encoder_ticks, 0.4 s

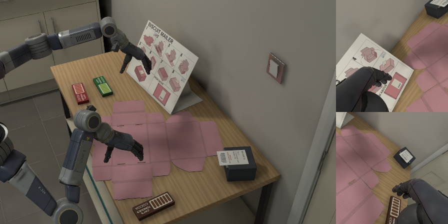R joints 39 47 -51 114 25 -109 35, 480 -198 1013, -6 0 -100, 99 -11 -6, 96, tips 15 -12 123, 21 106 124, 4 106 125, -13 107 122, -28 104 102. L joints 29 85 -68 45 74 -69 -7, 701 239 1041, -8 3 -100, -94 34 8, 96, tips 15 12 123, 21 -106 124, 4 -106 125, -13 -107 122, -28 -104 102. Torso joints 604. Base. Camera 201 -1187 2092, 32 69 -65, 91 -42 0
2491,2583,1463,3342,2338,812,2449,96,15,-12,123,21,106,124,4,106,125,-13,107,122,-28,104,102,2378,3015,1272,2563,2895,1258,1972,96,15,12,123,21,-106,124,4,-106,125,-13,-107,122,-28,-104,102,604,0,0,2048

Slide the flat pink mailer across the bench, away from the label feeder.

2416,2724,1469,3170,2366,812,2584,96,15,-12,123,21,106,124,4,106,125,-13,107,122,-28,104,102,2380,3015,1272,2567,2895,1257,1973,96,15,12,123,21,-106,124,4,-106,125,-13,-107,122,-28,-104,102,604,0,0,2048
